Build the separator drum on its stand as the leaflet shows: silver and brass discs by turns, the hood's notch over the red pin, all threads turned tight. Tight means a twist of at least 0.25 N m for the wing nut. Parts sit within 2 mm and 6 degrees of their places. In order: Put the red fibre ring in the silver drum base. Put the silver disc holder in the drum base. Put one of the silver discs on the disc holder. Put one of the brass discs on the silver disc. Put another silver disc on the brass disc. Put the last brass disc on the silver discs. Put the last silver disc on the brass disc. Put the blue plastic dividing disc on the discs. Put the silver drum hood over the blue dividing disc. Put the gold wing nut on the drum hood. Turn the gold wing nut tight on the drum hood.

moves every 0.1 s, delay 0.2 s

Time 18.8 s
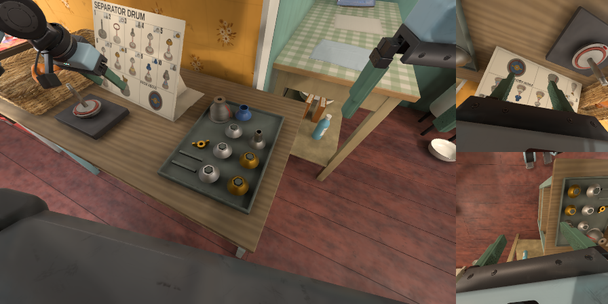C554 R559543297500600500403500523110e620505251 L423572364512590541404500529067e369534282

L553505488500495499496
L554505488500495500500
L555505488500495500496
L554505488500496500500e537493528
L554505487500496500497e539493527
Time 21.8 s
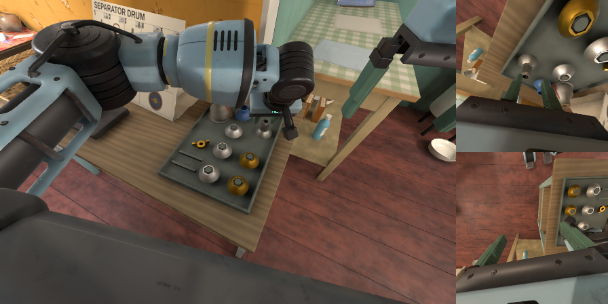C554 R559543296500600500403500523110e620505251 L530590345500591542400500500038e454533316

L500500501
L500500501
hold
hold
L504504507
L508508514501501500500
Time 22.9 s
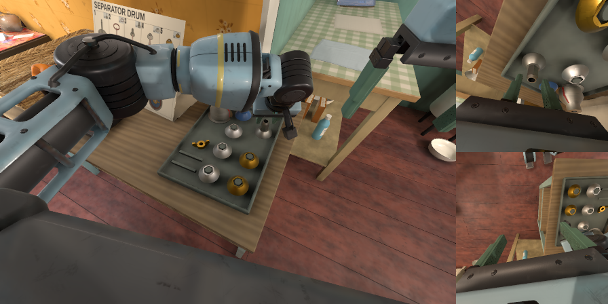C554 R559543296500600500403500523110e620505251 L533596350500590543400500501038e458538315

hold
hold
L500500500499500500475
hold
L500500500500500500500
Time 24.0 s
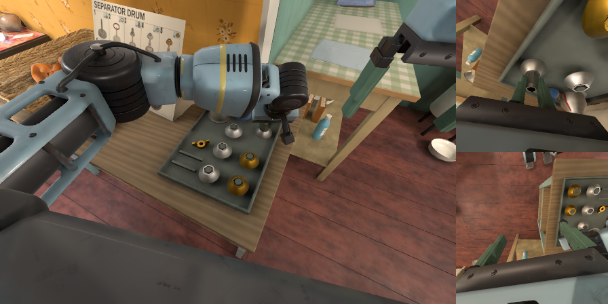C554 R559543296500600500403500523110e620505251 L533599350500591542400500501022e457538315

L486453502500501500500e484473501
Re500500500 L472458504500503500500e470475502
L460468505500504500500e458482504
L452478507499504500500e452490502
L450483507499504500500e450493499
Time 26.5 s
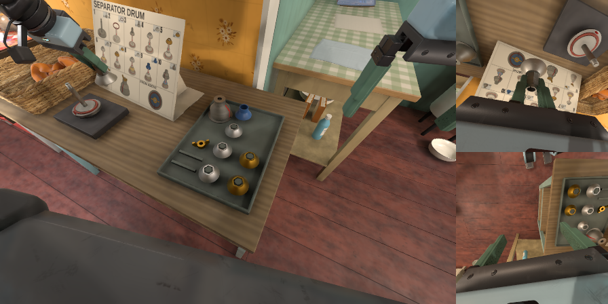C554 R559542296500600501403500523110e620504251 L412561368516591539408500538022e368532281

L447500506500505501500
L452503506500504501500
L468508504501503500500
L485514502
L495510501
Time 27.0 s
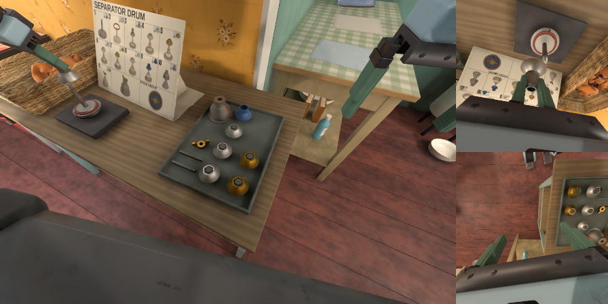C554 R559543296500600500403500523110e620505251 L385562372519591538411500545022e366533278

L499504500
hold
hold
L500500500
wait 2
L500501500
L500503500
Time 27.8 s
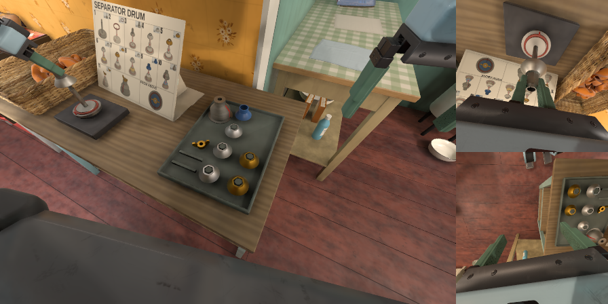C554 R559543296500600500403500523110e620505251 L383566372520590538411500546022e366534277

L500504500
L501505499
L501505499
L500505500
L500505500
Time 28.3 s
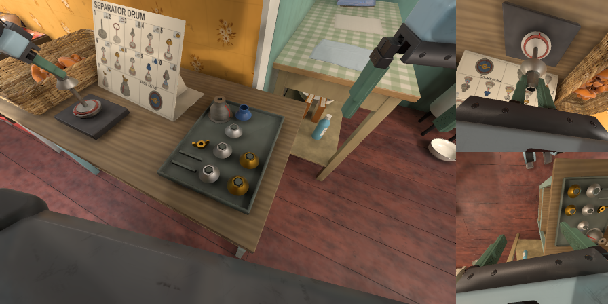C554 R559543296500600500403500523110e620505251 L383568372520590538411500546022e365535277

L500505500
L500505500
L500505500
L500504500
hold
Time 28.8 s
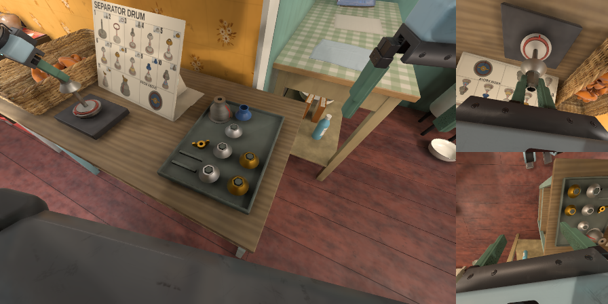C554 R559543296500600500403500523110e620505251 L383571372520590538411500546022e365535276

hold
L499500500
hold
L500500499
L500501499
L500503500
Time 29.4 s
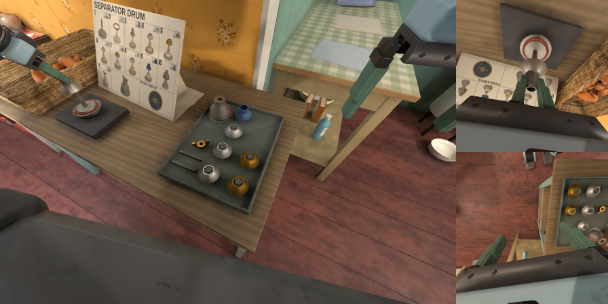C554 R559543296500600500403500523110e620505251 L383571372520590538411500546022e365536276

L500503500
hold
L500500500
hold
hold
L500509500
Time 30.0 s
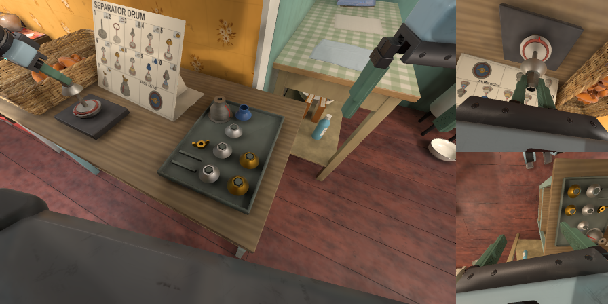C554 R559543296500600500403500523110e620505251 L383573372520590538411500546022e365536276

L500519500
L500525500
L500525500
L500522499
L500518499
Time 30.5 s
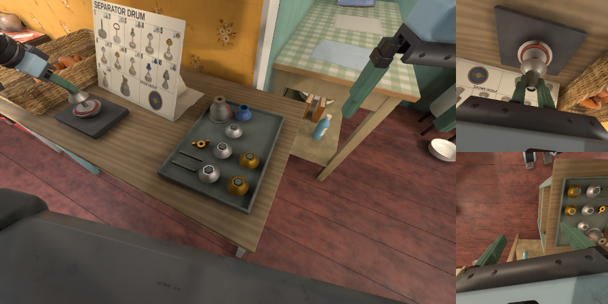C554 R559543296500600500403500523110e620505251 L383582372520590538411500546022e365538275

L500512500
L500508500
hold
hold
L500502500499500500514
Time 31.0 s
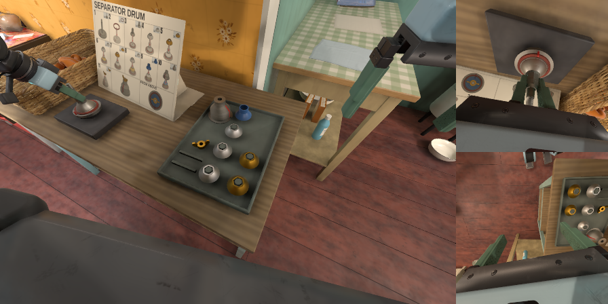C554 R559543296500600500403500523110e620505251 L383588372520590538411500546022e364539275

hold
hold
hold
L500497500
L500484500
L501469500e500491501
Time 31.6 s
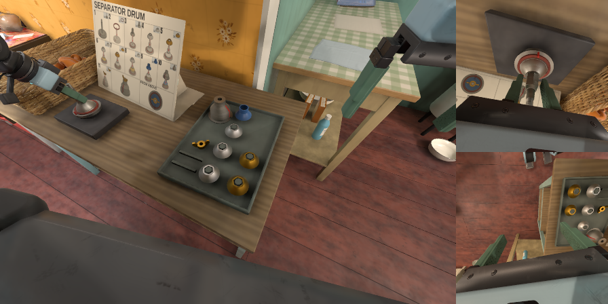C554 R559543296500600500403500523110e620505251 L383588372520591537411500546036e365539275

L505456499500501500500e500488502
L512454496499502501504e503488504
L528471490497503502500
L544491485496505502503
L552504482495506503500
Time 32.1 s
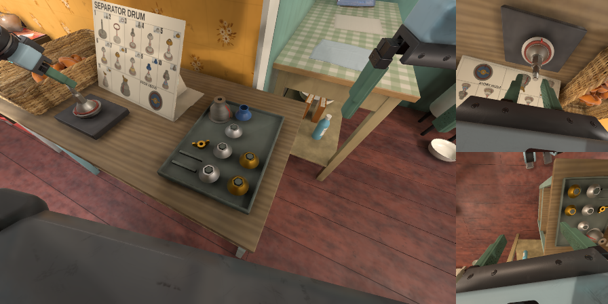C554 R559543297500600500403500523110e620505251 L386570371520591537412500548040e365535277

L553506481495506503504
L553507481495506502500
Re500501500 L552507481495506502503e509495513
L553507481495506503500
L553506481495506503503
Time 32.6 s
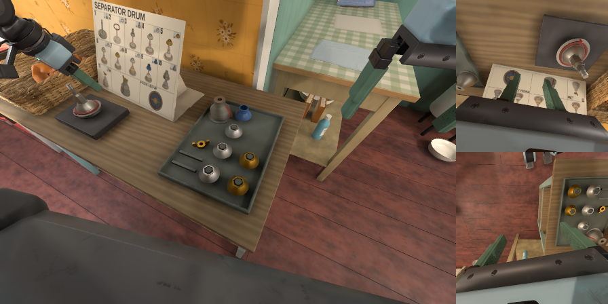C554 R559543297500600500403500523110e620505251 L414572361518595527418500557050e368534281

L553507481495507503500
L553506481495507503504
L552506481496506503500e523495526
L552506482496506503503e526493527
L552506482496506504500e530494528
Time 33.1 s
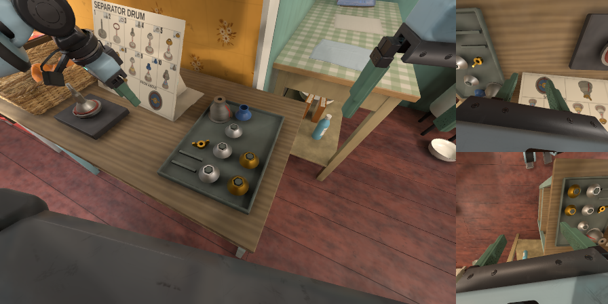C554 R559543296500600500403500523110e620504251 L442575350514598517425500566057e378532293

L552507481495506504503e534495528
L553506481496506504500e537496528
L551505482496506503503e540496526
L551506481496506504500e543496524
L551506482496506504503e546495522
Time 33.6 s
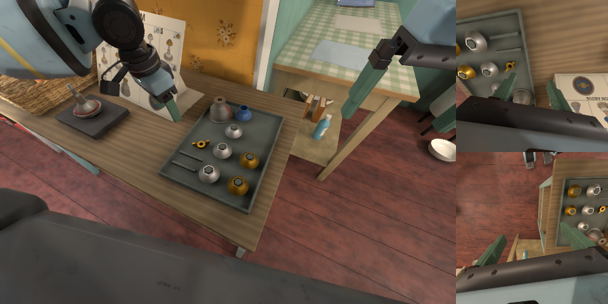C554 R559543297500600500403500523110e620505251 L470579340508599508433499574066e397529307

L550510482497506504500e546498518
L545514484497505503500e545503515
L534522487498504502500e533509510
L522528492499503501500e524514507
L510527497e510511503
